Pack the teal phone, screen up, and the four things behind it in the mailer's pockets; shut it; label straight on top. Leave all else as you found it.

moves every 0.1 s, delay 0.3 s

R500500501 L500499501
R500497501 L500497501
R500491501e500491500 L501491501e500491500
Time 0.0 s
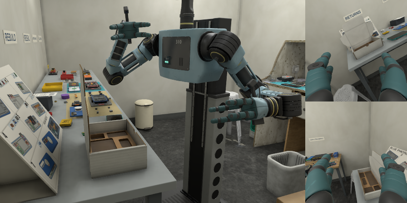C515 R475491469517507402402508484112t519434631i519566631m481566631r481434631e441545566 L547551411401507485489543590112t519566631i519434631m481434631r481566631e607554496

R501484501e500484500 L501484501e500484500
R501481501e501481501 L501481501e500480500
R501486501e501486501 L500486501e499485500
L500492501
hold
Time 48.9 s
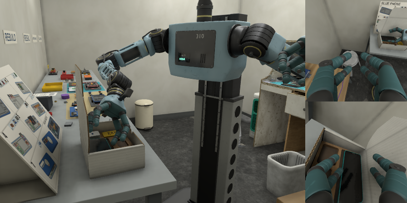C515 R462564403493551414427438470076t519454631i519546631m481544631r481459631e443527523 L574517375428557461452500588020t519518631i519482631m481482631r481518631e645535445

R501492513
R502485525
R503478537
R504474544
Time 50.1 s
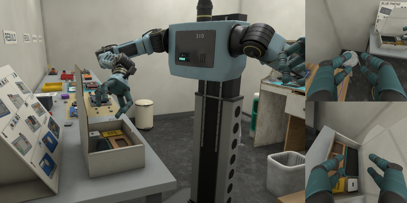C515 R464546422493551415426440470051t519467631i519534631m481533631r481467631e438518540 L574517375428557461452500588020t519518631i519482631m481482631r481518631e645535445

R497425485506503483500t500503500i500495500m500496500r500504500
R490430480506502481500t500508498i500488497m500489497r500511497
R484438477506501479500t500500501i500499501m500500501r500501501
R476449474505500477500r500499501
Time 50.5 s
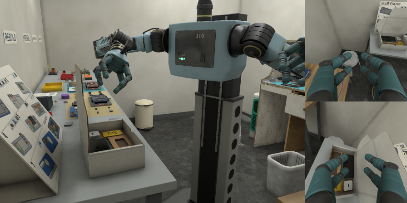C515 R464525419498556417418452469031t519476631i519524631m481523631r481476630e436507534 L574517375428557461452500588020t519518631i519482631m481482631r481518631e645535446

R468459471504499476500i500503501
R463471471503498475500t500499500
R461483472502497476500i500501500m500501500
R465495478501496480500
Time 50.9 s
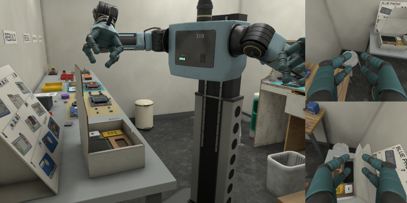C515 R458508411511561422409474467029t519477631i519522631m481522631r481478631e437500525 L574517375428557461452500588020t519518631i519482631m481482631r481518631e645535446

R473506485500497485500
R483516492
R491524497
R497529500
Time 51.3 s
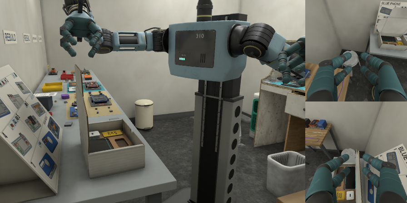C515 R447505402529559424407498463030t519477631i519523631m481523631r481477631e440501515 L574517375428557461452500588020t519518631i519482631m481482631r481518631e645535446

R499529501e499513505
R500524501t500505500i500495500m500495500r500505500e499509505
R500515501
Rt500505500i500495500m500495500r500505500
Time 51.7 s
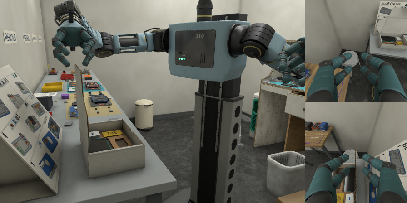C515 R445512402530558424407500463030t519477631i519523631m481523631r481477631e440506515 L574517375428557461452500588020t519518631i519482631m481482631r481518631e645535446

Rt500505500i500495500m500495500r500505500
Rt500505500i500495500m500495500r500505500
Rt500505500i500495500m500495500r500505500
Rt500505500i500495500m500495500r500505500
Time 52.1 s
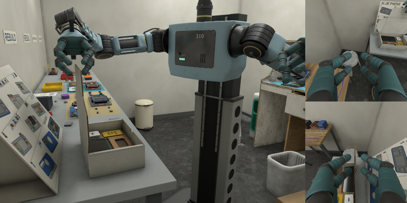C515 R445516401530557424407500463019t519483631i519517631m481518631r481482631e440507516 L574517375428557461452500588020t519518631i519482631m481482631r481518631e645535446

Rt500505500i500495500m500495500r500505500
Rt500505500i500495500m500495500r500505500
Rt500505500i500495500m500495500r500505500
Rt500505500i500495500m500495500r500506500
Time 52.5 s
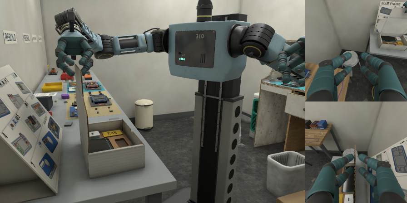C515 R445516401530558424407500463005t519490631i519511631m481512631r481489631e440507516 L574517375428557461452500588020t519518631i519482631m481482631r481518631e645535446

Rt500504500i500495500m500495500r500505500
R502497503t500504497i500493496m500492496r500508496
R507493504499500501500t500505497i500491495m500490495r500510495
R511488506499500502500t500501498i500496497m500496497r500504497
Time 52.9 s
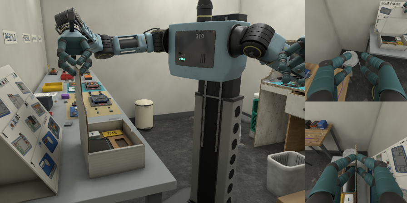C515 R445516402530558424407500463000t519494631i519508632m481508632r481492632e440507516 L574517375428557461452500588020t519518631i519482631m481482631r481518631e645535446

R515484507498500504500
R518482509498500504500
R519481509498500505500i500497499
R519482509498500505500
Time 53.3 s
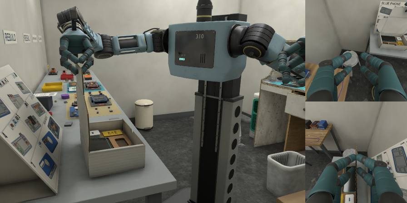C515 R448514402529558423407498463000t519493630i519506630m481508631r481492631e439506517 L574517375428557461452500588020t519518631i519482631m481482631r481518631e645535446

R520483509498499504500
R520484509498499504500
R518485509498500504500
R514488508
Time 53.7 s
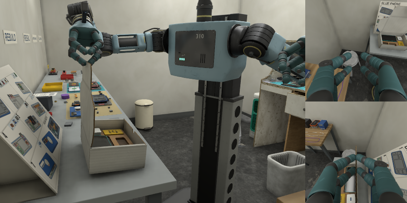C515 R453508405526557422407492463000t519493630i519507630m481508631r481492631e438504519 L574517375428557461452500588020t519518631i519482631m481482631r481518631e645535446

R509493506499500502500
hold
hold
hold
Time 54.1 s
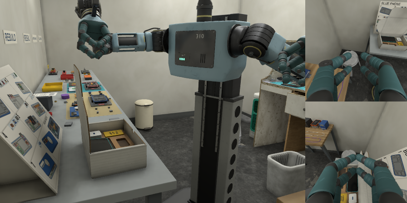C515 R458504407524557421408488464000t519493630i519507630m481507630r481493630e438502521 L574517375428557461452500588020t519518631i519482631m481482631r481518631e645535446

hold
hold
hold
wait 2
R500499502
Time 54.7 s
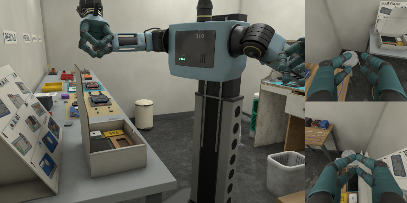C515 R458504407524557421408488463000t519493630i519507630m481507630r481493630e438502521 L574517375428557461452500588020t519518631i519482631m481482631r481518631e645535445

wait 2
R496499501505500500500t500501500i500498499m500499499r500502499
R491500499509500501500t500495501i500505500m500505500r500495500
R485500497514501501500t500488501i500512501m500512501r500488501
R482501496517501502500t500487501i500514501m500513501r500486501
R481501496519502502500t500490500
R480500496519502503500i500506500
R480500496519502503500
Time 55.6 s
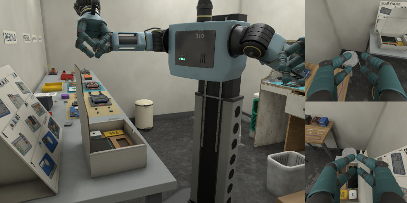C515 R455505406523566429408491462015t519484631i519515631m481515631r481485631e439498516 L574517375428557461452500588020t519518631i519482631m481482631r481518631e645535445

R481501497519502503500
R484504498516501502500
R488507499513501502500
R492515500508501501500
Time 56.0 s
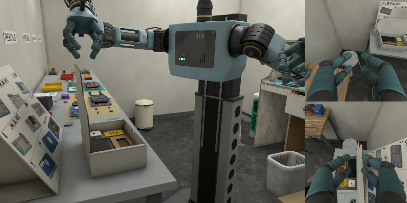C515 R449506405520578441407496462026t519479631i519521631m481520631r481479631e444491506 L574517375428557461452500588020t519518631i519482631m481482631r481518631e645535446

R496521501
R499527502
R500530502e494512504
R500531502
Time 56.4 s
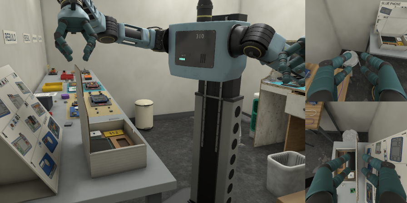C515 R445510404519586453407500463026t519479631i519521631m481521631r481479631e448490501 L574517375428557461452500588020t519518631i519482631m481482631r481518631e645535446

R501531502
R501528502500500500500
R501525502
R500517502
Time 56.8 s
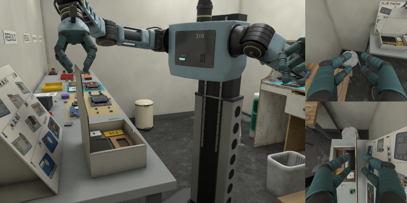C515 R445518404518586453407500463026t519479631i519521631m481521631r481479631e446494503 L574517375428557461452500588020t519518631i519482631m481482631r481518631e645535446

hold
hold
Rt500505500i500495500m500495500r500505500
hold
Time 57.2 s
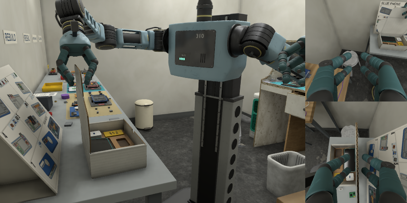C515 R445525404518586453407500463026t519479631i519521631m481521631r481479631e445497504 L574517375428557461452500588020t519518631i519482631m481482631r481518631e645535446

Ri500495500m500495500r500505500
Rt500505500i500495500m500495500r500505500
Rt500505500i500495500m500495500r500505500
Rt500505500i500495500m500495500r500505500
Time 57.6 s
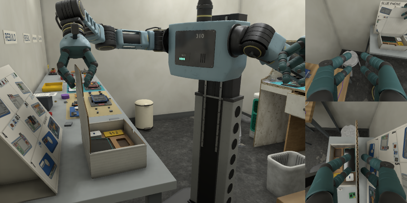C515 R445526404518586453407500463018t519483631i519517631m481517631r481483631e445497504 L574517375428557461452500588020t519518631i519482631m481482631r481518631e645535446

Rt500505500i500495500m500495500r500505500
Rt500505500i500495500m500495500r500505500
Rt500505500i500495500m500495500r500505500
Rt500505500i500495500m500495500r500505500
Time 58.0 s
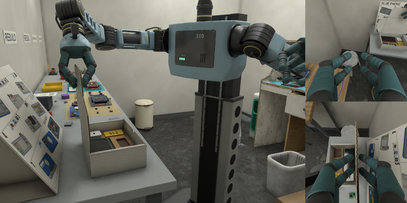C515 R445526404518586453407500463008t519488631i519512631m481512631r481488631e445497504 L574517375428557461452500588020t519518631i519482631m481482631r481518631e645535446

Rt500504498i500494497m500494497r500506497
Rt500512493i500480489m500480489r500519489
Rt500520487i500469478m500469478r500530479
Rt500522485i500466475m500466475r500533475
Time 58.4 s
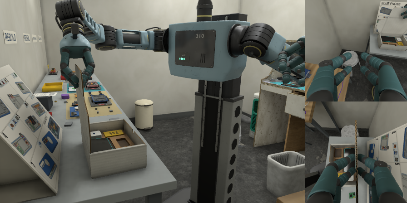C515 R445526404518586453407500463000t519493632i519508632m481508632r481492632e445497504 L574517375428557461452500588020t519518631i519482631m481482631r481518631e645535446

Rt500521487i500467476m500467476r500532477
hold
hold
hold
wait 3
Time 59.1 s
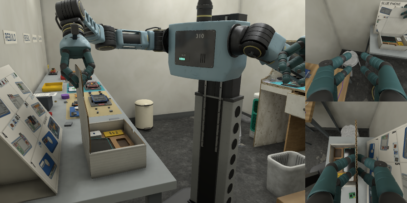C515 R445526404518587453407500463000t518494630i519507630m481506630r481494630e445497504 L574517375428557461452500588020t519518631i519482631m481482631r481518631e645535446

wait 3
R500498502
hold
hold
R504494504499500501500
R508490505499500503500
R512486507498500504500
R514484507498500505500
R516482508498500505500
R516482509498500505500
R517482509498500505500
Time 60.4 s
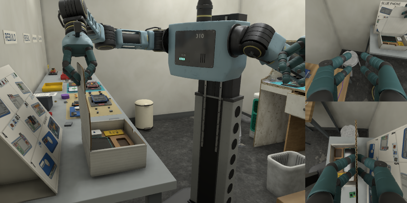C515 R447524405516587452407497463000t518494630i519507630m481506630r481494630e444496506 L574517375428557461452500588020t519518631i519482631m481482631r481518631e645535446

R518483509498499505500
R518484509498499505500
R519485509498499505500e498491507
R517487508498500505500e499490505
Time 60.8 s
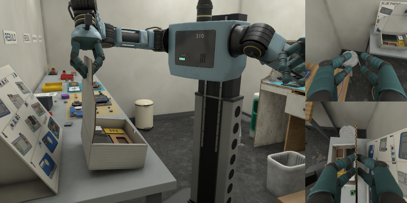C515 R452519407511586451407491464000t518494630i519507630m481506630r481494630e443494508 L574517375428557461452500588020t519518631i519482631m481482631r481518631e645535446

R514489508498500504500
R509492506
hold
hold
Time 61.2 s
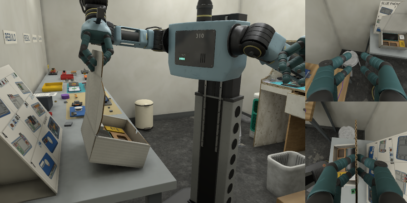C515 R458515409506586449408484464000t518494630i519507630m481506630r481494630e443491510 L574517375428557461452500588020t519518631i519482631m481482631r481518631e645535446

hold
R501498502
hold
hold
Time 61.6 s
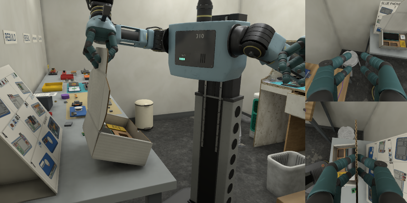C515 R459514410505585448408483464000t518494630i519507630m481506630r481494630e442491510 L574517375428557461452500588020t519518631i519482631m481482631r481518631e645535446

hold
R502501503499500502500
R505503504499500503500
R509504505498500505500
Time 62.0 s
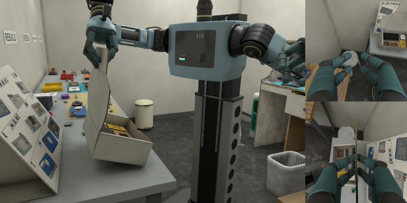C515 R459513410505585448408483464000t518494630i519507630m481506630r481494630e442491510 L574517375428557461452500588020t519518631i519482631m481482631r481518631e645535446

R512502507497500507500
R516500508497500508500
R518497509497500508500
R519496510497500508500
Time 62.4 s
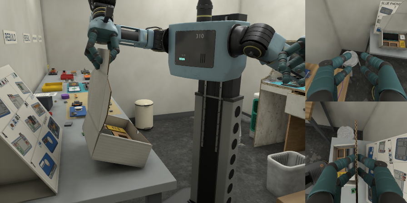C515 R461515411501584446409478464000t518494630i519507630m481506630r481494630e442491511 L574517375428557461452500588020t519518631i519482631m481482631r481518631e645535446

R519495510497500507500
R520495510497500507500
R520495509497500507500
R518496509497500507500
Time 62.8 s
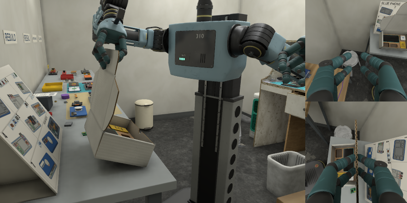C515 R466514413494583444411470465000t518494630i519507630m481506630r481494630e442489512 L574517375428557461452500588020t519518631i519482631m481482631r481518631e645535446

R516497508497500506500
R511498506498500504500t500520488i500467475m500467475
R506498504
hold
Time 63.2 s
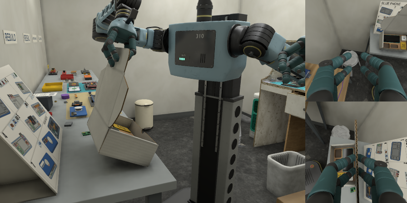C515 R472513415488580441414462466000t518494630i519507630m481506630r481494630e442488512 L574517375428557461452500588020t519518631i519482631m481482631r481518631e645535446

hold
hold
hold
R500498502500500501500
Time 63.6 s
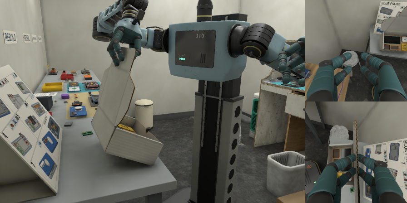C515 R474513416486579440415460467000t518494630i519507630m481506630r481494630e442488512 L574517375428557461452500588020t519518631i519482631m481482631r481518631e645535446

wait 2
R496498500501500498500
R491499499501500496500
R486499497502500494500e499503501
R483500496503500492500e499501502
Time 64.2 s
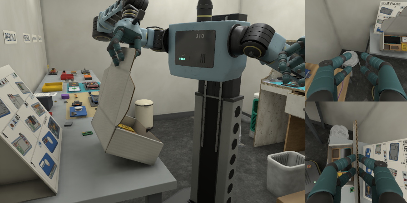C515 R473513416486579441415460466000t518494630i519507630m481506630r481494630e442487512 L574517375428557461452500588020t519518631i519482631m481482631r481518631e645535446

R482499495503500492500
R482499495503500492500
R482499495503500492500
R483500495503500492500
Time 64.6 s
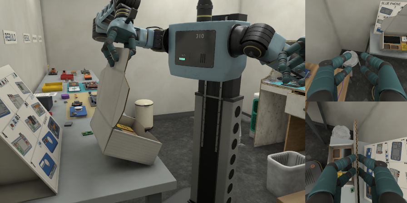C515 R469514414492582443412467465000t518494630i519507630m481506630r481494630e442488512 L574517375428557461452500588020t519518631i519482631m481482631r481518631e645535446

R483500495502500493500
R484501496502500493500
R485503496502500494500
R486505497502500495500
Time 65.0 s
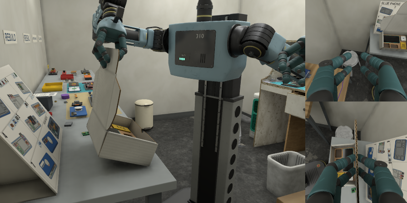C515 R463514412499584446410476464000t518494630i519506630m481506630r481494630e442490512 L574517375428557461452500588020t519518631i519482631m481482631r481518631e645535446

R486505496502500495500
R485506496502500495500
R484506496502500494500t500519489
R484507496502500494500
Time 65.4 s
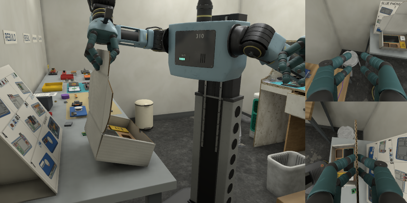C515 R459516410505585448408483464000t518494630i519506630m481506630r481494630e442491510 L574517375428557461452500588020t519518631i519482631m481482631r481518631e645535446

R484507496502500494500
R484508496502500494500
R485508496502500495500
R485509496502500495500
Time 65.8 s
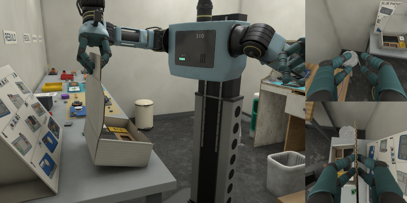C515 R454518408510586450408490463000t518494630i519506630m481506630r481494630e443493508 L574517375428557461452500588020t519518631i519482631m481482631r481518631e645535446

R486509497501501496500
R488509497501500496500
R490509498
R492508499500500498500
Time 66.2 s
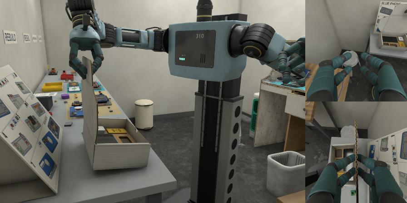C515 R449521406515587453407496463000t518494630i519506630m481506630r481494630e444495506 L574517375428557461452500588020t519518631i519482631m481482631r481518631e645535446

R493508499
R495506500
R496504500
R498503501500500500500t500515492i500474482m500473482r500525484
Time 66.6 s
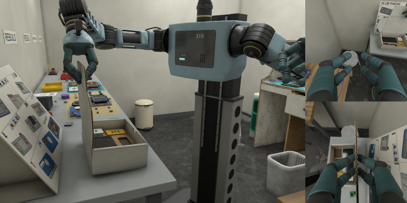C515 R446525405518587453407499463000t518494630i519507630m481506630r481494630e445497505 L574517375428557461452500588020t519518631i519482631m481482631r481518631e645535446

Rt500505498i500490495m500490495r500509496
Rt500499500i500501500m500501500r500499500
Rt500497500i500503500m500503500r500497500
Rt500495500i500505500m500505500r500495500
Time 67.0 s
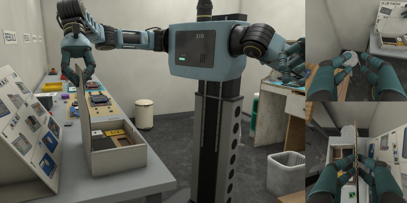C515 R446526404518587453407499463000t518494630i519507630m481507630r481493630e445497504 L574517375428557461452500588020t519518631i519482631m481482631r481518631e645535446

Rt500488500i500512500m500512500r500488500
hold
Rt500493501i500508500m500508500
Ri500503500m500503500
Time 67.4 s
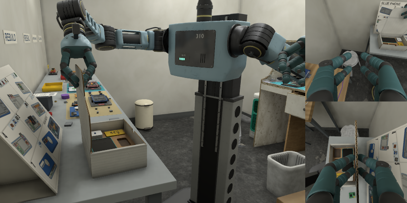C515 R446526405518587453407499463009t518487630i519512631m481512631r481488631e445497504 L574517375428557461452500588020t519518631i519482631m481482631r481518631e645535446

Rr500499500
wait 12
R500490503
R499479505
R498464508
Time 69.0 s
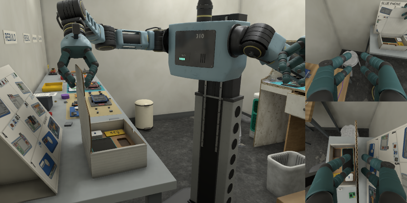C515 R446526405518587453407499463023t518480631i519520631m481520631r481480631e445497504 L574517375428557461452500588020t519518631i519482631m481482631r481518631e645535446

R497454510e503477498
R496455513501499500500e503475500
R495460516501498500500t500494500i500506500m500506500r500494500
R491470524503495501500t500482500i500518500m500518500r500482500
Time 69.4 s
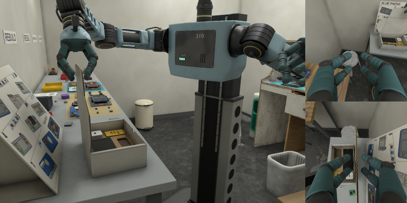C515 R445518406518587453407499463023t518480631i519520631m481520631r481480631e445494504 L574517375428557461452500588020t519518631i519482631m481482631r481518631e645535446

R487479535504492501500t500478500i500522500m500522500r500478500
R482489550505489502500t500483500m500518500
R479497562505487502500
R477506571505486503500
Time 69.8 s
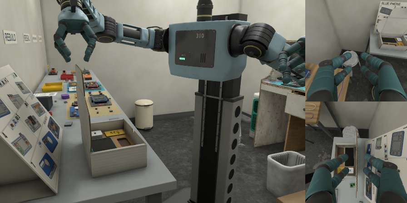C515 R443507412519588456409499459051t518466631i519533631m481533631r481467631e445488506 L574517375428557461452500588020t519518631i519482631m481482631r481518631e645535446

R478512575505485503500e482512554
R479519576505485503500e485514557
R481523575505485503500e489514557
R482527574504485502500e493515558
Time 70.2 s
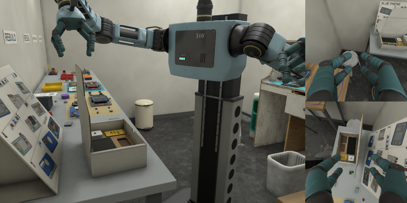C515 R436507432522590463415498447068t518457631i519542631m481542631r481458631e439490520 L574517375428557461452500588020t519518631i519482631m481482631r481518631e645535446

R483529574504485502500
R484531573504485502500
R485532573504485502500
R486534573504484503500
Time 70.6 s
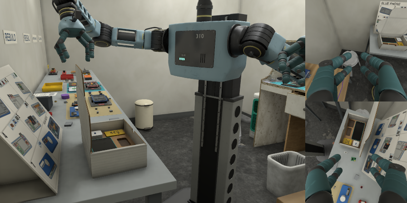C515 R430515454524592470425498434069t518457631i519542631m481543631r481458631e436495539 L574517375428557461452500588020t519518631i519482631m481482631r481518631e645535446

R486534572504484503500
R486534572504483503500
R486532572504483503500
R486530571504483504500
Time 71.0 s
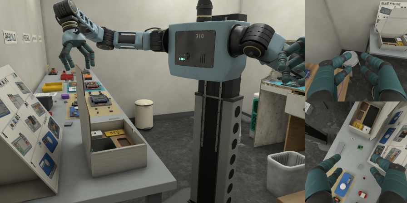C515 R425525476525594476436498423069t518457631i519542631m481543631r481458631e438499556 L574517375428557461452500588020t519518631i519482631m481482631r481518631e645535445

R486526568504483504500
R488521557504486504500
R491515543503489503500
R495509526
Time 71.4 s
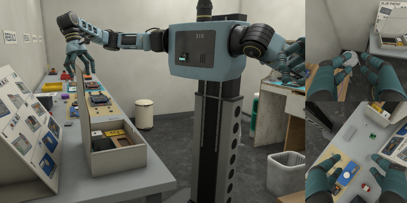C515 R420534498525595484451498413069t518457631i519542631m481543631r481458631e443501571 L573517375428557461452500588020t519518631i519482631m481482631r481518631e645535445

R497504514
hold
hold
hold
